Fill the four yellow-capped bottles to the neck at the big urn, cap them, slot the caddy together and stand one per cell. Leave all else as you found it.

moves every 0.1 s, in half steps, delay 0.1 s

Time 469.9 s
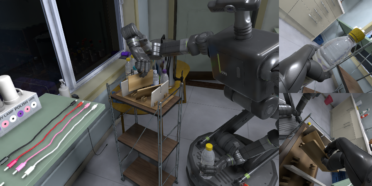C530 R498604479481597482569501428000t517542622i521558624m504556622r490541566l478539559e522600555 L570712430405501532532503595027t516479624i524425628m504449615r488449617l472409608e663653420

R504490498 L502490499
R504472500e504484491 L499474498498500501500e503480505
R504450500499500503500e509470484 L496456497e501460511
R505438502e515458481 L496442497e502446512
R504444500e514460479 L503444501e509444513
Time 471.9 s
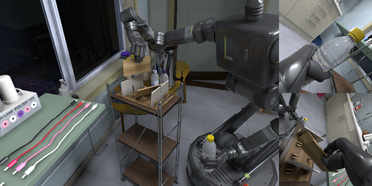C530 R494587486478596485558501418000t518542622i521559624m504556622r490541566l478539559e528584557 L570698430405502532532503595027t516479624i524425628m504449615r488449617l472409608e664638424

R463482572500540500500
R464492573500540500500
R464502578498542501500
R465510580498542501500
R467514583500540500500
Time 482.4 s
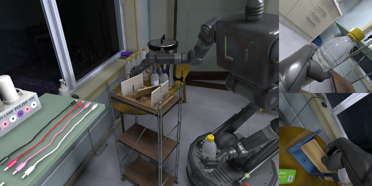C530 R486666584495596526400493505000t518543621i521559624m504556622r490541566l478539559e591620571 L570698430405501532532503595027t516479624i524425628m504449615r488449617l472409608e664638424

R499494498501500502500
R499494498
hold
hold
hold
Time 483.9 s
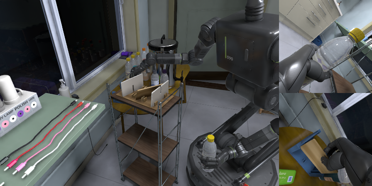C530 R486666584493596526400492504000t518543621i521559624m504556622r490541566l478539559e591621571 L570698430405501532532503595027t516479624i524425628m504449615r488449617l472409608e664638424

hold
hold
R502502499501500502500
R504502498
R504504498501500502500
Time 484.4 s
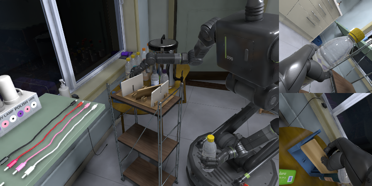C530 R486666584493596526400492504000t518543621i521559624m504556622r490541566l478539559e591621571 L570698430405501532532503595027t516479624i524425628m504449615r488449617l472409608e664638424

R501506497
R501508497
hold
hold
hold
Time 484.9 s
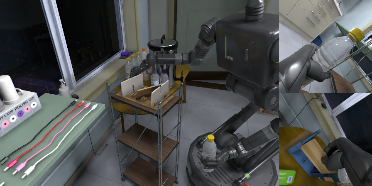C530 R486666584492596527401491504000t518543621i521559624m504556622r490541566l478539559e592621570 L570698430405501532532503595027t516479624i524425628m504449615r488449617l472409608e664638424

R502508499498500501500
R502512499496500502500
R504518500
R504522498496500500500
R504530498
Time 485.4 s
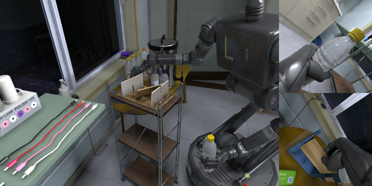C530 R486667584491596525401489504000t518543621i521559624m504556622r490541566l478539559e592621570 L570698430405501532532503595027t516479624i524425628m504449615r488449617l472409608e663638424

R501536497
R501540497
R501542497
R503542496
R503542496
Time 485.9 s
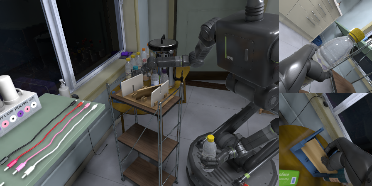C530 R486674584491597524401489504000t518543621i521559624m504556622r490541566l478539559e592623568 L570698430405501532532503595027t516479624i524425628m504449615r488449617l472409608e663638424

R502542499
R502542499
R504538498
R504534498
hold
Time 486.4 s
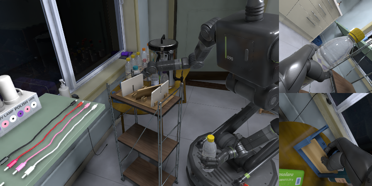C530 R486682584491597524401489504000t518543621i521559624m504556622r490541566l478539559e591625566 L570698430405501532532503595027t516479624i524425628m504449615r488449617l472409608e664638424

R502514499
hold
hold
hold
R504508498
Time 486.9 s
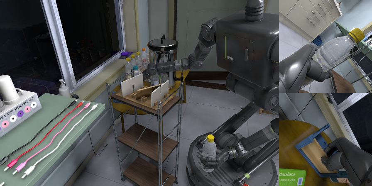C530 R486685584491597524401489504000t518543621i521559624m504556622r490541566l478539559e591625565 L570698430405501532532503595027t516479624i524425628m504449615r488449617l472409608e664638424

R504512498
R502516499
R502518499
R502518499
R504520498
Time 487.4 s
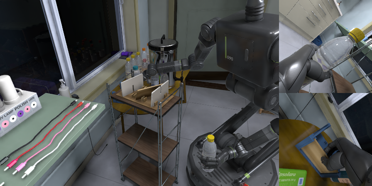C530 R486686584490597524401489504000t518543621i521559624m504556622r490541566l478539559e590626565 L570698430405501532532503595027t516479624i524425628m504449615r488449617l472409608e664638424

R500498500500500500500
R502494499
hold
hold
hold
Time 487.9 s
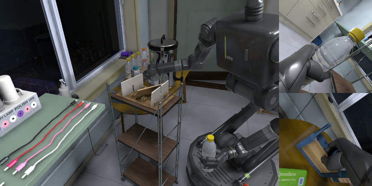C530 R486686584490597524401489504000t519543621i521560625m504556622r490541566l478539559e591626565 L570698430405501532532503595027t516479624i524425628m504449615r488449617l472409608e664638424

hold
Rt500511496i500493498m500495498
R501496497499500498500t500503499i500498499m500499499
Rt500499500i500501500m500501500
Rt500499500i500501500m500501500
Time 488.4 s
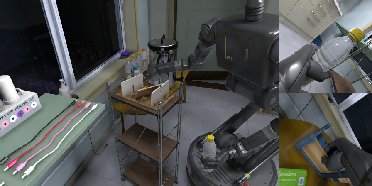C530 R487686584491597524401489504001t519543622i522560625m504556623r490541566l478539559e591626565 L570698430405501532532503595027t516479624i524425628m504449615r488449617l472409608e664638424

Rt500498500i500502500m500502500
Rt500498500i500502500m500503500
Rt500497500i499503500m500503500
Rt499494501i500502500
Rt498492502i501501501m501503502
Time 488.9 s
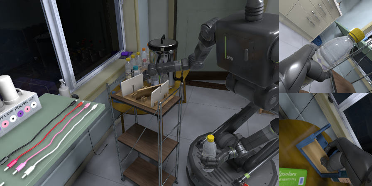C530 R487686584491597523401490504008t519539622i521563625m504560623r490541566l478539559e591626565 L570698430405501532532503595027t516479624i524425628m504449615r488449617l472409608e664638424

Rt497492502i502501500m502504502
R500496500t498494501i502501500
R500492500t498496501m501503501
R499486498
R498476496m501501500
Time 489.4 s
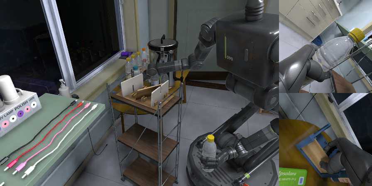C530 R487685584491597523401490504021t516529624i523565625m506565625r490541566l478539559e591625565 L570698430405501532532503595027t516479624i524425628m504449615r488449617l472409608e664638424

R496462493502498499500
R491444487502492499500
R486430478502484499500
R478418467502476499500
R471410459502470499500
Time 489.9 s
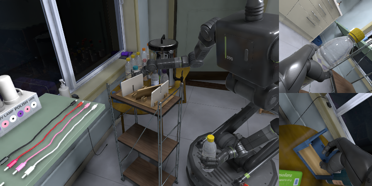C530 R485675582490597524401490499023t515528624i523565625m507566625r490541566l478539559e591622569 L570698430405501532532503595027t516479624i524425628m504449615r488449617l472409608e664638424

R466404448502464499500
R463402443502460499500
R463402438504458498500
R464404436504460498500
R467406429502460499500
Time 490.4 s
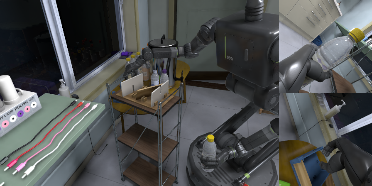C530 R477653570484596522405491470023t515528624i523565625m507566625r490541566l478539559e583609580 L570698430405501532532503595027t516479624i524425628m504449615r488449617l472409608e664638424

R470408426501460497500
R472410422501460497500
R477414419502460499500
R486416414502460499500
R494418412502460499500
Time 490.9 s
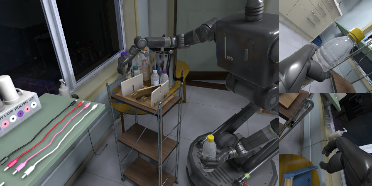C530 R469631552479596518420493440023t515528624i523565625m507566625r490541566l478539559e570595585 L570698430405501532532503595027t516479624i524425628m504449615r488449617l472409608e664638424

R502420410502460499500
R509424407501460497500
R515428408501462497500e454456490
R518430409501464497500e453482480
R524438408502462499500
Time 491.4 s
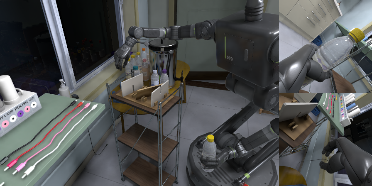C530 R469613530475596512445496417023t515528624i523565625m507566625r490541566l478539559e557580585 L570698430405501532532503595027t516479624i524425628m504449615r488449617l472409608e664638424

R529444405502460499500
R535454404502460499500
R541462406501460497500
R549472404501458497500
R556480405501458497500
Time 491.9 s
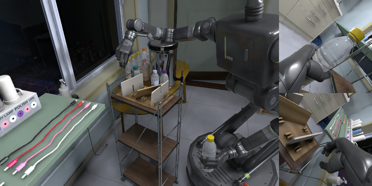C530 R477601508474596505474498403023t515528624i523565625m507566625r490541566l478539559e545585575 L570698430405501532532503595027t516479624i524425628m504449615r488449617l472409608e664638424

R560486405502458499500
R566490406500460500500
R568490405500460500500
R568492407499460498500
R563492414501462497500
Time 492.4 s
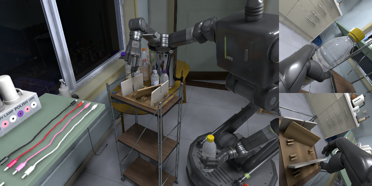C530 R491598484474596497509500400023t515528624i523565625m507566625r490541566l478539559e535590563 L570698430405501532532503595027t516479624i524425628m504449615r488449617l472409608e664638424

R560494421501464497500
R550492433500470500500
R542494446500476500500
R524496469500486500500
hold
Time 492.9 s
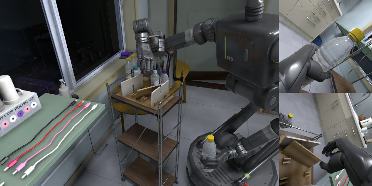C530 R504596466476597491536500407023t515528624i523565625m507566625r490541566l478539559e527593549 L570698430405501532532503595027t516479624i524425628m504449615r488449617l472409608e664638424

hold
hold
hold
hold
R504498498
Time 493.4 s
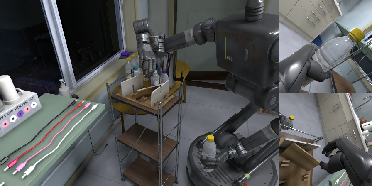C530 R505596465477597490538500408023t515528624i523565625m507566625r490541566l478539559e527594548 L570698430405501532532503595027t516479624i524425628m504449615r488449617l472409608e664638424

R504500498
hold
hold
hold
R502500499 L502500499
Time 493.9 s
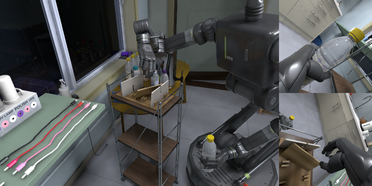C530 R505597465477597490538500408023t515528624i523565625m507566625r490541566l478539559e527594548 L570698430405501532532503595027t516479624i524425628m504449615r488449617l472409608e664638424

R499514498e498514501 L504512500501500497500e501510502
R499534498e492534502 L505530502e502526504
R499550498501500497500e487550500 L504546503e502542504
R499546498e480554501 L500546500e503548501
R502530499500500500500e479544500 L496532497e506540499
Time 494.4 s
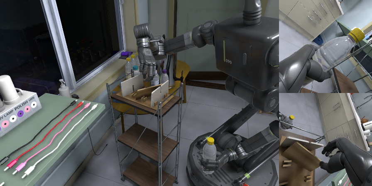C530 R505603465477597490538500408023t515528624i523565625m507566625r490541566l478539559e526599548 L571704431405502532532502595027t516479624i524425628m504449615r488449617l472409608e663643424

R504508500499500503500e487522500 L496512497498500501500e506524499
Re495504503 L498498496e503508501
R504492500 Le501500502
hold
hold
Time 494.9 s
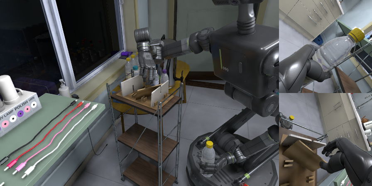C530 R505606465477597490538500408023t515528624i523565625m507566625r490541566l478539559e523604549 L570707430405501532532503595027t516479624i524425628m504449615r488449617l472409608e663648424

L500498500
R504502498
R507512496
R509520495
R509528495499500503500
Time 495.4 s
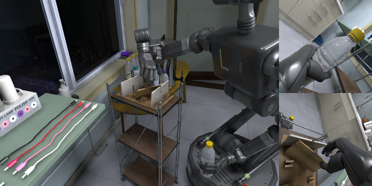C530 R505607465477597490538500408023t515528624i523565625m507566625r490541566l478539559e524605549 L570708430405501532532503595027t516479624i524425628m504449615r488449617l472409608e663648424

R507528496
R504528500
R500522504
R501516511
R501508515
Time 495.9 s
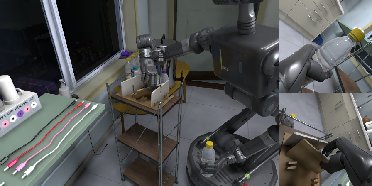C530 R506614464476597490538500408023t515528624i523566625m507566625r490541566l478539559e527608551 L570708430405501532532503595027t516479624i524425628m504449615r488449617l472409608e663648424

R502502521
R503498523
R503496523
R503496523
R502496521
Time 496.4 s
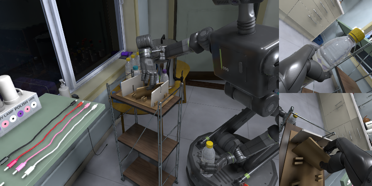C530 R507615469476596490538500408023t515528624i523565625m507566625r490541566l478539559e530608556 L570708430405501532532503595027t516479624i524425628m504449615r488449617l472409608e663648424

R501496520
R502498517
R503498514
hold
hold
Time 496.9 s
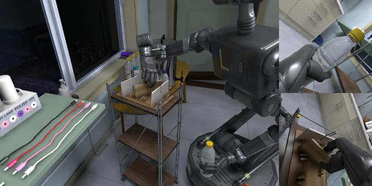C530 R507615474476596490538500408023t515528624i523566625m507566625r490541566l478539559e532606561 L570708430405501532532503595027t516479624i524425628m504449615r488449617l472409608e663648424

hold
Rt500508500i498496500m498496500
Rt502516496i498492498m498492497
Rt502517496i499492498m498492497
Rt503517494i499492497m499492496
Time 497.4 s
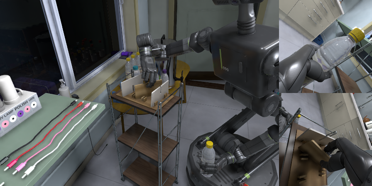C530 R507615475476597490538500408011t516535624i522562625m505562624r490541566l478539559e533606561 L570708430405501532532503595027t516479624i524425628m504449615r488449617l472409608e663648424

Rt502515494i499492497m500492496
Rt502517493
Rt502516493i500492497
hold
hold
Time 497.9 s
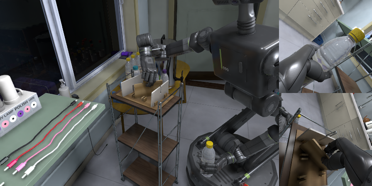C530 R507615475476597490538500408001t517543622i522559624m504557622r490541566l478539559e533606561 L570708430405501532532503595027t516479624i524425628m504449615r488449617l472409608e663648424

R500484500i499491497
R500470500
R500456500
R502454499502498499500
R502454499
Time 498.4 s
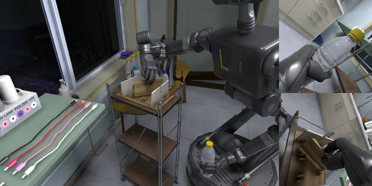C530 R507612475476597490538500408000t518543622i522560624m504557622r490541566l478539559e531604560 L570708430405501532532503595027t516479624i524425628m504449615r488449617l472409608e663648424

R502462499
R502474499
hold
hold
hold
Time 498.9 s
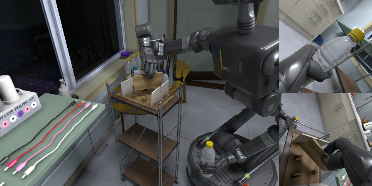C530 R507604475477597490539500408000t518543622i522560624m504557622r490541566l478539559e528602557 L570708430405501532532503595027t516479624i524425628m504449615r488449617l472409608e663648424

R492476506500506500500
R481452512500512500500
R471430522500520500500
R464426530500524500500
R453428548499530503500
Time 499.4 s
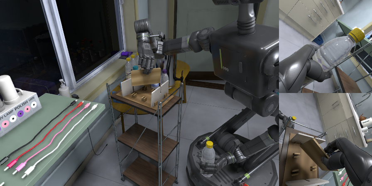C530 R503597477476597492533500405000t518543622i522560624m504557622r490541566l478539559e526598557 L570708430405501532532503595027t516479624i524425628m504449615r488449617l472409608e663648424

R446434560499534503500
R440444575500538500500
R436454584500540500500
R432464590500540500500
R433472592501540502500
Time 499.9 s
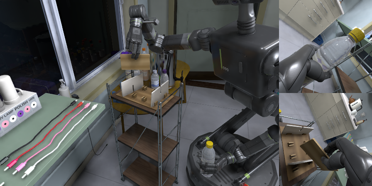C530 R492583491475597497508499400000t518543622i522560624m504557622r490541566l478539559e527589563 L570708430405501532532503595027t516479624i524425628m504449615r488449617l472409608e663648424

R435486591501540502500
R437502590501542502500
R439520589498542501500
R442536587498542501500
R444550586501542502500
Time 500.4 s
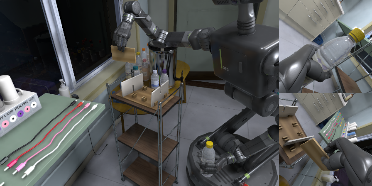C530 R474581516476597506470499405000t518543622i522560624m504557622r490541566l478539559e534585571 L570708430405501532532503595027t516479624i524425628m504449615r488449617l472409608e663648424

R446558583501542502500
R445562584501542502500
R445562584498542501500
R446564585498542501500
R446564585498542501500
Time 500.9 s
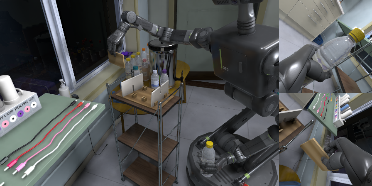C530 R460595537479597514439498421000t518543622i522560624m504557622r490541566l478539559e545583580 L570708430405501532532503595027t516479624i524425628m504449615r488449617l472409608e663648424

R449564584501542502500e515492510
R453568582501542502500
R463572580500542500500
R473578578498542501500
R485584578500540500500
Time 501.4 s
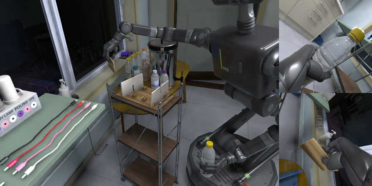C530 R450611557484597519417497444000t518543622i522560624m504557622r490541566l478539559e548582583 L570708430405501532532503595027t516479624i524425628m504449615r488449617l472409608e664648424

R495588575501538502500
R503590573501538502500
R504592572501538502500
R506592571500538500500
R506594571500538500500
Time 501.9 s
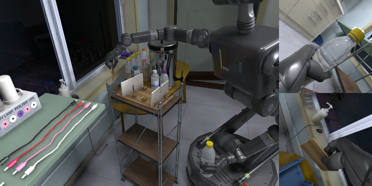C530 R447632576491597523403497474000t518543622i522560624m504557622r490541566l478539559e552581585 L570708430405501532532503595027t516479624i524425628m504449615r488449617l472409608e664648424

R505588570500536500500
R506582562500534500500
R504566554500528500500
R505552543501522502500
R503530523501514502500
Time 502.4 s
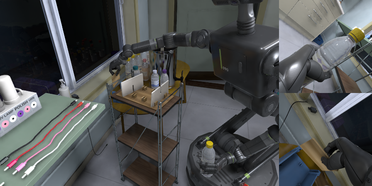C530 R449654593498597523400497504000t518543622i522560624m504557622r490541566l478539559e550592582 L570708430405501532532503595027t516479624i524425628m504449615r488449617l472409608e664648424

R502512508
hold
hold
hold
R501504497
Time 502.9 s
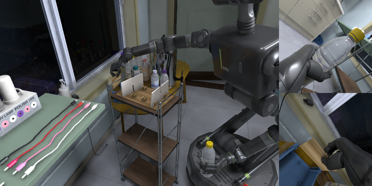C530 R449660597500597524401497513000t518543622i522560624m504557622r490541566l478539559e550596580 L570708430405501532532503595027t516479624i524425628m504449615r488449617l472409608e664648424

R501512497
R502518499
R502514499
R502506499
hold
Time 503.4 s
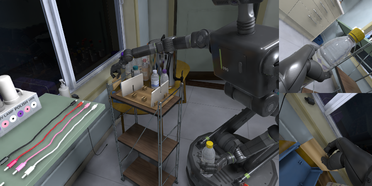C530 R449663597500597524401497512000t518543622i522560624m504557622r490541566l478539559e550598580 L570708430405501532532503595027t516479624i524425628m504449615r488449617l472409608e664648424

hold
hold
hold
hold
R501498497
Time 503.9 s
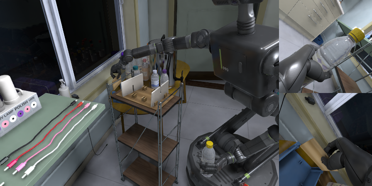C530 R449664597500597524401497512000t518543622i522560624m504557622r490541566l478539559e550598579 L570708430405501532532503595027t516479624i524425628m504449615r488449617l472409608e664648424

R501500497
R501502497
R499502498
R499502498
R501504497
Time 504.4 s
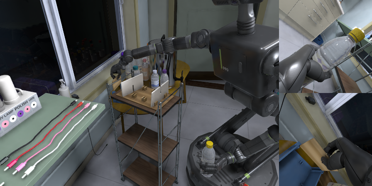C530 R449665597500597524401497512000t518543622i522560624m504557622r490541566l478539559e549599579 L570708430405501532532503595027t516479624i524425628m504449615r488449617l472409608e664648424

R502504499
R502504499
R502506499
hold
hold
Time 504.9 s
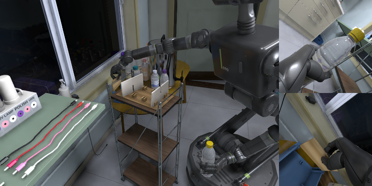C530 R449665597499597524401496512000t518543622i522560624m504557622r490541566l478539559e549599579 L570708430405501532532503595027t516479624i524425628m504449615r488449617l472409608e664648424

hold
R504500498500498500500
R504498498
R503496496
R501494497
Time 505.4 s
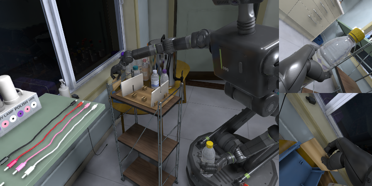C530 R449666597499597524401496512000t518543622i522560624m504557622r490541566l478539559e549599579 L570708430405501532532503595027t516479624i524425628m504449615r488449617l472409608e664648424

hold
hold
hold
R502494499
hold
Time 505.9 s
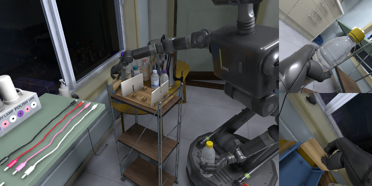C530 R449666597499597524401496512000t518543622i522560624m504557622r490541566l478539559e549599579 L570708430405501532532503595027t516479624i524425628m504449615r488449617l472409608e664648424

hold
R501496497500498500500
R501498497
R501500497
R502502499
